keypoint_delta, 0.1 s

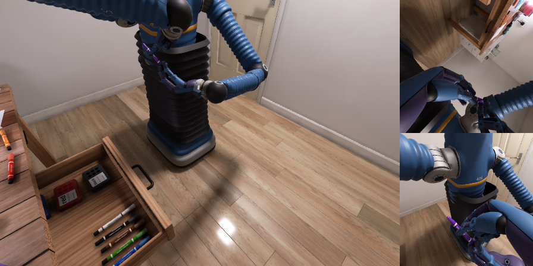R -182 267 744, -65 74 18, 30 4 95, 0, tips 16 36 144, 15 55 142, 6 37 67, -9 36 57. L -144 317 730, -66 -69 30, 66 -72 -22, 6, tips 15 -30 144, 24 -51 143, 6 -51 142, -10 -45 138. Camera 583, 0 68 73, 100 0 0

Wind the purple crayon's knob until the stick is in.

R500501499t500513499i502487495m500500499r500499500 L499501498491505493508495506t500497500i499503499m500502499r500499500
